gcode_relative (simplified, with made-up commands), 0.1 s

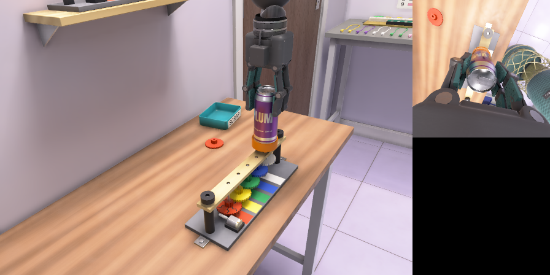R 669 -56 207, 0 0 -100, -99 -16 0, 50. Camera 294 456 488, 65 -57 -50, -69 -72 -6

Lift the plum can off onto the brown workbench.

G91 G1 X0.1 Y-0.1 Z2.9 A0.0 B0.0 C0.0 S47.9
